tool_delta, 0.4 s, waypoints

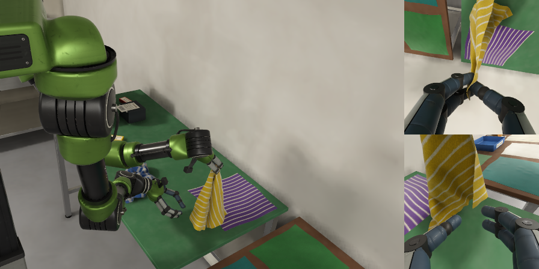R -3 969 1035, 82 50 -28, -32 -1 -95, 29, tips 0 -24 146, 12 23 146, -12 23 146. L 113 753 1025, 52 78 35, -62 6 78, 0, tips 0 3 143, 12 -2 146, -12 -1 147. Base. Camera 1071, 4 52 85, 100 -9 0

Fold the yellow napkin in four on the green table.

R503497515500500500501t500499500i500501500m500500500 L500500500500500500501t500475484i500520488m500523486 B500500500
